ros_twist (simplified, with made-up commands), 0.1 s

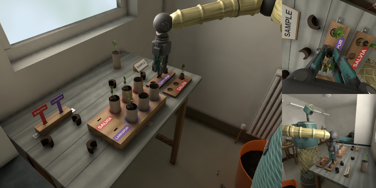R 729 -309 923, 0 0 -100, -100 -9 0, 22. Camera 258 434 1451, 49 -61 -62, -78 -62 0

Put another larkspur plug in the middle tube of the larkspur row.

twist: {linear: {x: -0.012, y: 0.068, z: 0.138}, angular: {x: 0.01, y: 0.00, z: 0.65}}
gripper: {position: 0.020}
